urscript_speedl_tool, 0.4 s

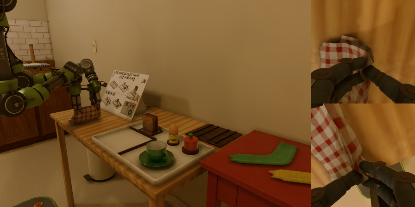R -444 340 1136, 0 100 0, 36 0 -93, 0, tips 0 -9 144, 12 3 145, -12 3 146. L -360 340 1215, -1 100 0, 68 1 -73, 0, tips 0 9 145, 12 -4 147, -12 -3 146. Base. Camera 1201, 0 27 96, 100 2 0

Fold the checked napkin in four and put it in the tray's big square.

speedl(in_tool([0.045, 0.130, 0.108, 0.00, 0.00, 0.00]), a=5) # right
rq_move(255) # right
set_thumb([0.000, 0.000, 0.000]) # right
set_index([0.000, 0.000, 0.000]) # right
set_middle([0.000, 0.000, 0.000]) # right
speedl(in_tool([-0.008, 0.137, 0.104, -0.01, 0.00, -0.01]), a=5) # left
rq_move(255) # left
set_thumb([0.000, 0.000, 0.000]) # left
set_index([0.000, 0.000, 0.000]) # left
set_middle([0.000, 0.000, 0.000]) # left
set_base([0.000, 0.000, 0.000])
